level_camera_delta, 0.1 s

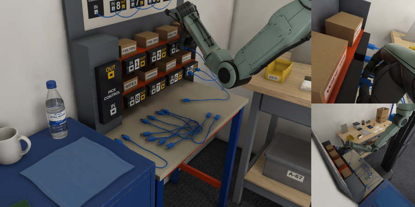R 144 457 1390, -24 93 26, 71 -1 70, 5, tips 19 40 128, 25 73 133, 8 54 76, -14 52 67. Base. Camera 714, 1 48 88, 100 -2 0

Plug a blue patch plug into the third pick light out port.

R504477485500500500502t500497500i500501499m500500500r500500500 B500500500
